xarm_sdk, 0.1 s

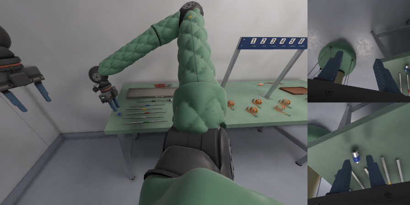R 544 -409 851, -23 -9 -97, 38 -92 -1, 29. L 625 -142 1017, -4 0 -100, 5 -100 0, 58. Camera 104 -80 1231, 40 -73 -56, -87 -48 1
right.set_servo_cartesian([544.0, -408.9, 850.6, -179.6, 14.4, 22.7])
right.set_gripper_position(221)
left.set_servo_cartesian([624.5, -141.8, 1017.5, 179.9, 2.2, 3.1])
left.set_gripper_position(447)

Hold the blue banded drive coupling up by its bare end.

right.set_servo_cartesian([525.3, -435.4, 865.9, -179.1, 9.9, 24.3])
right.set_gripper_position(159)
left.set_servo_cartesian([613.6, -188.3, 995.9, 179.2, 4.1, 6.1])
left.set_gripper_position(230)
